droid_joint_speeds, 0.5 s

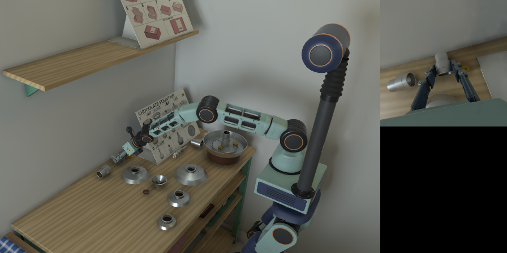R joints -19 76 -10 55 -17 11 36, 837 155 814, 65 0 -76, -1 -100 0, 45. Torso joints 400. Base. Camera -223 1291 1897, 43 -75 -50, -85 -53 6

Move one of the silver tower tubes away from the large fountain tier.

[-0.45, -0.35, -0.38, 0.62, 0.16, -0.11, 0.34, 0.76, 0.000, 0.000, 0.000, 0.000]
